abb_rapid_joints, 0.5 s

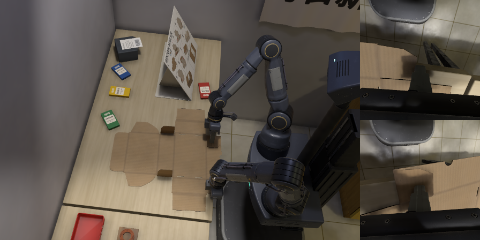R joints 18 21 25 123 -11 39 13, 362 -130 21, -1 36 -93, -1 93 36, 0. L joints -22 22 -8 122 -25 44 35, 357 148 13, -1 1 -100, -2 100 1, 0. Torso joints 383. Base. Camera 559 812 1485, -2 -58 -81, -100 -4 6
T_ROB_R: MoveAbsJ [17.9,20.8,24.5,122.6,-11.4,39.3,13.4], vmax, fine, tool0;
T_ROB_R: g_MoveTo 0.0;
T_ROB_L: MoveAbsJ [-21.9,22.4,-7.8,122.4,-24.7,43.7,34.9], vmax, fine, tool0;
T_ROB_L: g_MoveTo 0.0;
Set_torso [382.9];
Set_base [0.0,0.0,0.0];

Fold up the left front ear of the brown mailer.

T_ROB_R: MoveAbsJ [17.9,21.4,24.4,122.7,-11.4,38.7,13.3], vmax, fine, tool0;
T_ROB_R: g_MoveTo 0.2;
T_ROB_L: MoveAbsJ [-10.7,16.4,-1.9,122.5,-8.7,42.6,16.5], vmax, fine, tool0;
Set_base [0.0,-0.2,0.0];
